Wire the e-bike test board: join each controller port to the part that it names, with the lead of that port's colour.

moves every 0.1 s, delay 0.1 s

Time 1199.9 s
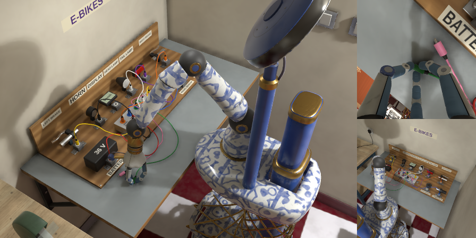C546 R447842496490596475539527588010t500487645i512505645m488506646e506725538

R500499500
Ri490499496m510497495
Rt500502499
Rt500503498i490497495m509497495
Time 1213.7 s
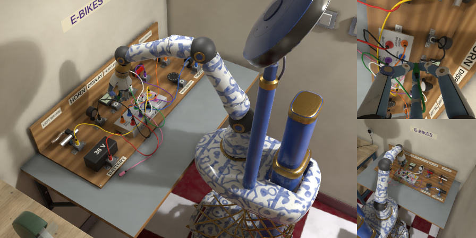C546 R426806584481598509429480567008t500486646i510506646m490505645e512724555

R483533542504487498500
R484538534502492499500
R488535522
R492528511
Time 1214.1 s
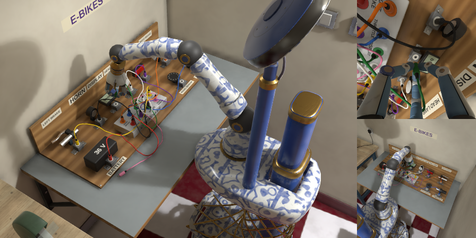C546 R420820601484598509417481553008t500486646i510506646m490505645e502736565

R496516503501500501500
R499505500
hold
hold
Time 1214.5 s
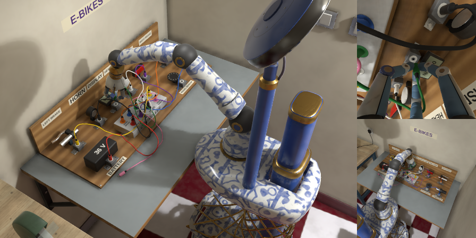C546 R418826603483598510418480553008t500486646i510506646m490505645e500738566

hold
R500503499503501498500
R500507499506501496500
R500508498507502496500
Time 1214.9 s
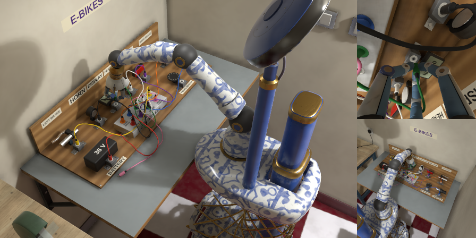C546 R419827603485598513418480553008t500486646i510506646m490505645e499739564

R500507499507502496500
R500506499
R500506500
R501506501
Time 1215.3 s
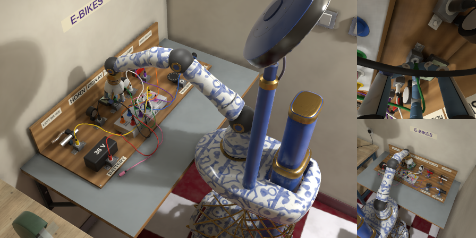C546 R419830602490597520418480553008t500486646i510506646m490505645e496740561

R501506500
hold
hold
R500503500
